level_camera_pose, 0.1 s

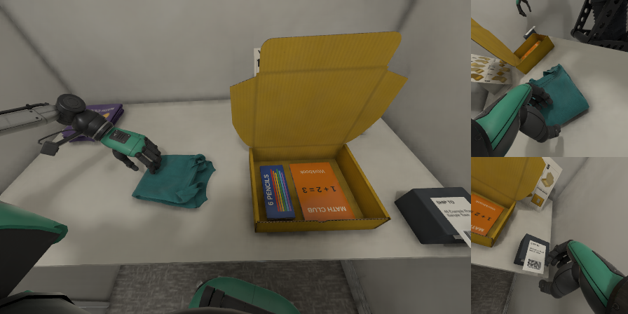R 469 286 62, 0 100 -1, 29 0 96, 39, tips 15 20 124, 21 74 125, 4 74 125, -13 75 122, -28 76 110. L -300 417 321, 3 100 -2, -99 4 16, 45, tips 15 -17 124, 21 -77 126, 4 -77 126, -13 -78 121, -27 -80 109. Base. Head 17 41. Camera 468, -3 76 65, 100 4 0
R617571266500600499529500596039t500500500i500500500m500500500r500500500l500500500 L425604330503600498401504516045t500500500i500500500m500500500r500500500l500500500 B500500500 E500500

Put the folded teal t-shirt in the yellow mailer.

Rm500499500 L425608330507600498401507516047i500499500m500499500r500501500 E499500
